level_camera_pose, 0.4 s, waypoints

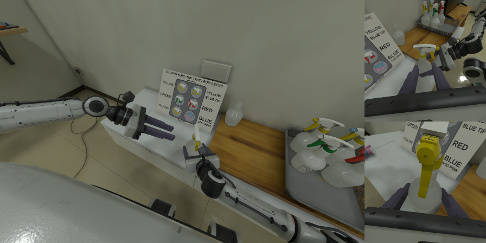R 61 555 318, -13 56 81, 99 0 16, 88. L -46 396 293, 81 58 5, 16 -14 -98, 39. Base. Camera 998, 0 74 67, 100 0 0
R515639329487556581599500516088 L488599323581558505516486402039 B500500500

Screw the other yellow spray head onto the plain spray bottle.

R515639329487556581599500516082 L489596323567574507536476410039
